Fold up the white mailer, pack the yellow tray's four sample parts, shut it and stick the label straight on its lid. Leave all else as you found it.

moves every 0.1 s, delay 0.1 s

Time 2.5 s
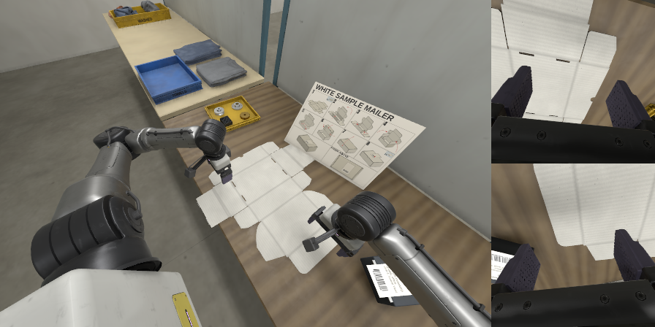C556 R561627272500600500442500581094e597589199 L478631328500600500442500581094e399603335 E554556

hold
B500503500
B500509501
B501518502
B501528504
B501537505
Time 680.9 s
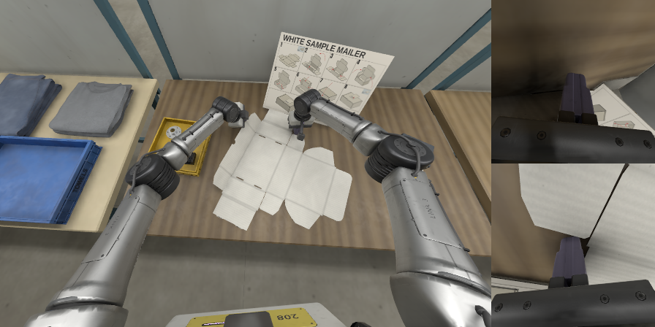C566 R558660364505600500400505498000e593592295 L498653375538583541501456590000e438605288 E496566

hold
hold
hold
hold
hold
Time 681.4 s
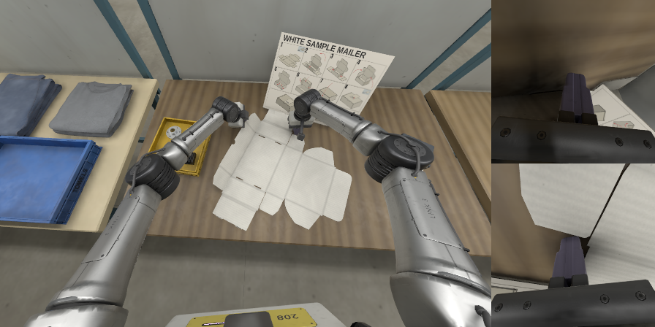C566 R558660364505600500400505498000e593592295 L499653375538583541501456590000e438605288 E496566

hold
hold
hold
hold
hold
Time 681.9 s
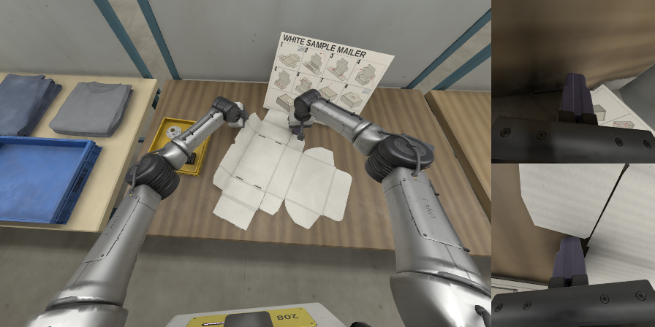C566 R559660364505600500400505498000e593592295 L499653375538583541501456590000e438605288 E496566

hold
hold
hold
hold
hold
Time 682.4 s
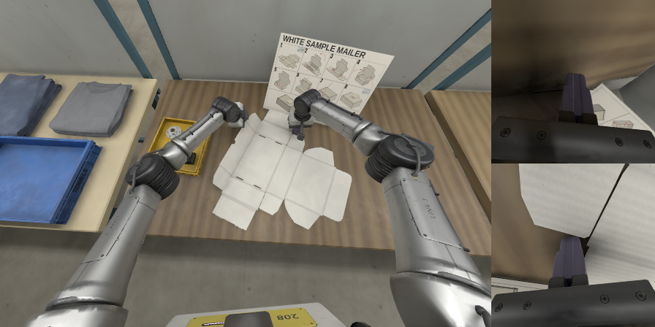C566 R559660364505600500400505498000e593592295 L499653375538583541501456590000e438605288 E496566

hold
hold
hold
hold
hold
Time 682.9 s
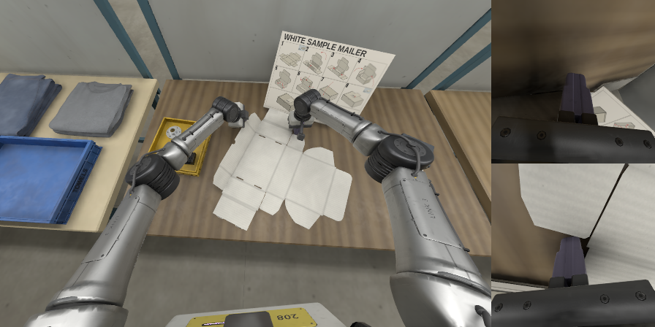C566 R559660364505600500400505498000e593592295 L499653375538583541501456590000e438605288 E496566

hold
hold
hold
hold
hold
